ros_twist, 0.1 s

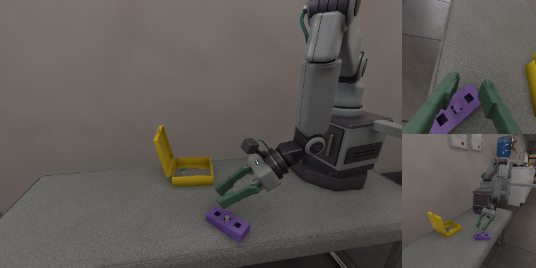R 433 113 91, 78 -22 -59, -27 -96 0, 28. Camera 600 477 395, -28 -89 -37, -95 30 -1

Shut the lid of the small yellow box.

twist: {linear: {x: 0.101, y: -0.134, z: 0.172}, angular: {x: 0.01, y: 0.21, z: -0.09}}
gripper: {position: 0.020}
